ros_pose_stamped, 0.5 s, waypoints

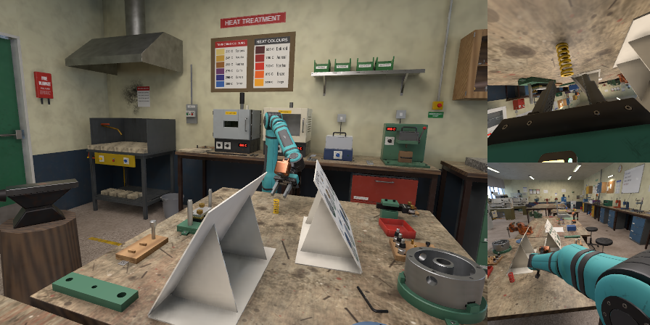R 643 372 87, 82 2 -57, -3 100 0, 51. Base. Camera 1774 945 445, -81 -56 -17, -57 82 2
pose: {position: {x: 0.6431, y: 0.3717, z: 0.0865}, orientation: {x: -0.014, y: 0.887, z: 0.005, w: 0.462}}
gripper: {position: 0.0509}
base: {forward: 0.0000, left: 0.0000, turn_left: 0.000}

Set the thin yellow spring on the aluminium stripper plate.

pose: {position: {x: 0.6669, y: 0.3704, z: 0.0474}, orientation: {x: -0.015, y: 0.887, z: 0.007, w: 0.461}}
base: {forward: 0.0000, left: 0.0001, turn_left: 0.000}
